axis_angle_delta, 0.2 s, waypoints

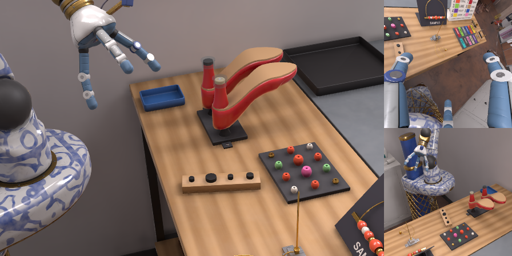R 215 -284 356, 11 -69 -71, -96 -26 10, 142, tips 0 -82 147, 71 41 147, -71 41 147. Camera -219 -1166 857, 46 71 -54, 81 -58 -7

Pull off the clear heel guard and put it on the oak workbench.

position: 1.1 0.5 -0.1; rotation: 0.65 -0.72 -0.24 2.1; gripper: 12.8; thumb: 0.0 1.2 0.0; index: -1.0 -0.6 0.0; middle: 1.0 -0.6 0.0
